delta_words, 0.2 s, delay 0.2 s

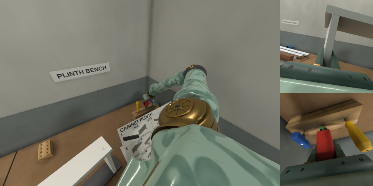R 53 539 663, -27 86 43, -85 -1 -53, 42. L -369 554 -26, -70 -38 60, 65 0 76, 18. Base. Head -63 34. Camera 699, 0 56 83, 100 0 0

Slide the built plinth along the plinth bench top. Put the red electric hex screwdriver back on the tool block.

R right 1 down 1 tipaway 0 open 18 L right 0 tipaway 0 close 18 B500500500 E500500
